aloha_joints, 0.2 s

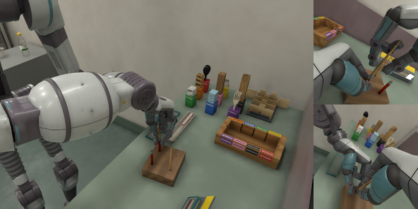R joints 95 8 -99 91 83 -43 -6, 559 302 154, 1 0 -100, 2 100 0, 5, tips 22 39 153, 24 76 155, 9 54 93. L joints -2 12 21 119 56 -50 31, 552 310 86, 44 -75 -50, -86 -50 0, 0, tips 22 -47 153, 25 -71 154, 9 -56 79. Torso joints 533. Camera 976 -158 706, -56 59 -58, 73 68 0
[-0.042, 0.212, 0.362, 2.076, 0.969, -0.868, 0.537, 0.00, 0.022, -0.047, 0.153, 0.025, -0.071, 0.154, 0.009, -0.056, 0.079, 1.660, 0.138, -1.732, 1.593, 1.454, -0.752, -0.102, 0.05, 0.022, 0.039, 0.153, 0.024, 0.076, 0.155, 0.009, 0.054, 0.093, 0.533]

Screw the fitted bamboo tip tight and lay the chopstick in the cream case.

[-0.043, 0.212, 0.362, 2.075, 0.969, -0.867, 0.536, 0.00, 0.024, -0.058, 0.150, 0.026, -0.060, 0.151, 0.009, -0.056, 0.079, 1.596, 0.114, -1.645, 1.493, 1.674, -0.873, -0.552, 0.05, 0.022, 0.039, 0.153, 0.024, 0.076, 0.155, 0.009, 0.054, 0.093, 0.534]
